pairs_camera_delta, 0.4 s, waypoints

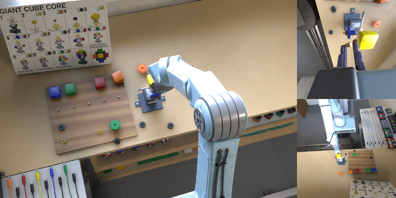R 41 -30 1213, -16 30 94, -47 -86 19, 15. Base. Camera 1336, 6 -40 -92

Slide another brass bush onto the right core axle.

position x=+57 y=-33 z=+62 rotation rx=-14.0 ry=-12.9 rz=+13.6 grip=-15 | base forward=+0 left=-1 turn_left=+0.0
